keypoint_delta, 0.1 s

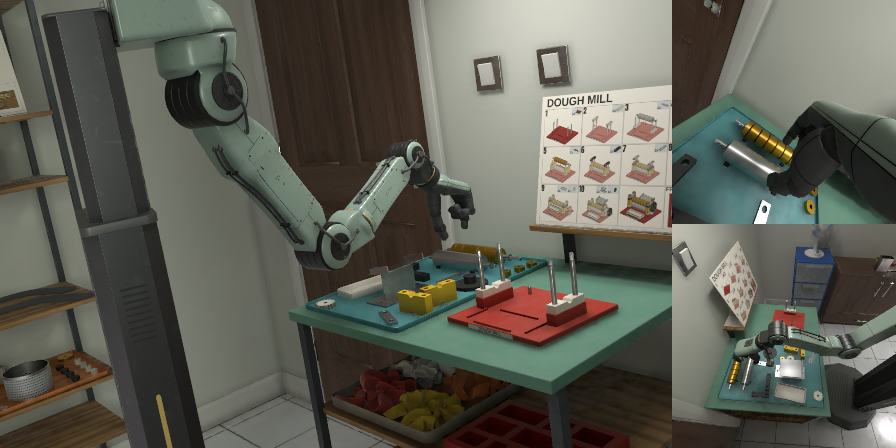R 237 423 1821, 9 99 7, 78 -11 61, 35, tips 19 19 148, 19 94 150, 8 52 90, -13 48 80. Base. Camera 1300, -3 20 98, 99 16 0

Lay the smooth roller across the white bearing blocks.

R497536507499501497506499503t500500500i500499500m500500501r500500500
